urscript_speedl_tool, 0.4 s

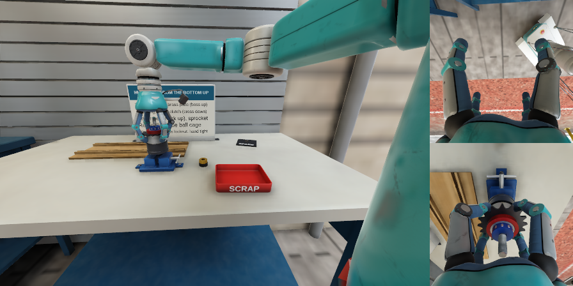R -173 116 409, 0 100 -1, -67 0 -74, 49, tips 0 -31 122, 32 0 122, 0 32 122, -30 0 122. L -456 84 4, 0 100 0, 70 0 72, 126, tips 0 73 123, 73 0 123, 0 -73 123, -73 0 123. Base. Head -46 18. Camera 215, 0 32 95, 100 0 0

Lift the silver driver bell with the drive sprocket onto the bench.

speedl(in_tool([0.001, 0.000, -0.033, 0.00, 0.00, 0.00]), a=5) # right
rq_move(186) # right
set_thumb([0.000, 0.000, 0.000]) # right
set_index([0.000, 0.000, 0.000]) # right
set_middle([0.000, 0.000, 0.000]) # right
set_ring([0.000, 0.000, 0.000]) # right
speedl(in_tool([0.000, 0.000, 0.000, 0.00, 0.00, 0.00]), a=5) # left
rq_move(0) # left
set_thumb([0.000, 0.000, 0.000]) # left
set_index([0.000, 0.000, 0.000]) # left
set_middle([0.000, 0.000, 0.000]) # left
set_ring([0.000, 0.000, 0.000]) # left
set_base([0.000, 0.000, 0.000])
set_head([0.00, 0.00])
